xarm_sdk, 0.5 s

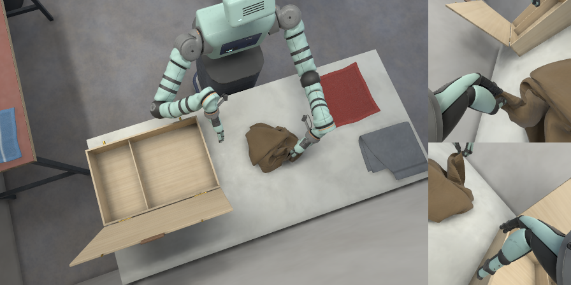R 456 -220 990, 0 0 -100, 100 0 0, 81, tips 13 -10 103, 18 89 104, 3 90 105. L 656 79 961, 8 -12 -99, -51 85 -14, 0, tips 14 -40 101, 18 -46 104, 5 -46 103. Base. Camera 749 -350 2243, -19 7 -98, 32 95 1
right.set_servo_cartesian([456.0, -220.0, 989.7, -179.8, -0.1, 90.0])
right.set_gripper_position(850)
right.move_thumb(12.6, -10.3, 103.3)
right.move_index(17.8, 89.0, 104.3)
right.move_middle(3.4, 89.6, 105.3)
left.set_servo_cartesian([656.2, 79.5, 960.7, -171.9, 0.3, -148.7])
left.set_gripper_position(0)
left.move_thumb(14.3, -39.8, 100.9)
left.move_index(18.3, -45.5, 104.4)
left.move_middle(5.3, -45.7, 103.3)
base.move(0.0, 0.0, 0.0)

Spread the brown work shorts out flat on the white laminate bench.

right.set_servo_cartesian([456.1, -219.9, 989.7, -179.9, 0.0, 90.0])
left.set_servo_cartesian([643.2, 83.4, 1037.1, -165.7, 0.0, -146.9])
left.move_thumb(17.8, -67.0, 82.4)
left.move_index(15.7, -22.1, 91.0)
left.move_middle(4.4, -35.8, 97.9)
